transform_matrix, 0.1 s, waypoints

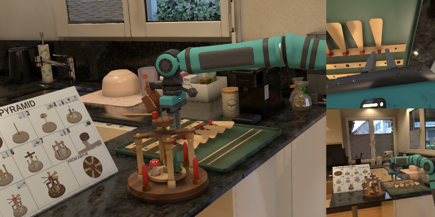R 761 36 988, 0 1 -100, 5 100 1, 26. Camera 111 1480 1469, 42 -87 -25, -91 -41 -8
matrix: -0.999 0.054 -0.005 0.761 0.054 0.998 0.007 0.036 0.005 0.007 -1.000 0.988; gripper: 0.026

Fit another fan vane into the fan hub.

matrix: -0.992 0.129 0.004 0.762 0.129 0.992 0.006 0.030 -0.003 0.006 -1.000 0.979
